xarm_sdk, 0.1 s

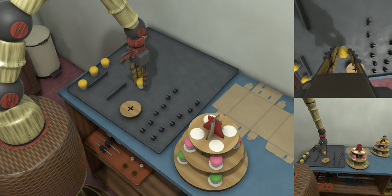R 545 -69 873, 0 -1 -100, -9 -100 1, 39. Base. Camera -144 -846 1899, 45 50 -74, 68 -73 -7
arm.set_servo_cartesian([544.7, -68.7, 872.6, 179.7, -0.2, -5.0])
arm.set_gripper_position(253)
base.move(0.0, 0.0, 0.0)

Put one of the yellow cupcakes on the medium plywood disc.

arm.set_servo_cartesian([528.8, -119.3, 896.0, 179.9, 0.0, -8.0])
arm.set_gripper_position(251)
base.move(0.1, 0.0, 0.0)
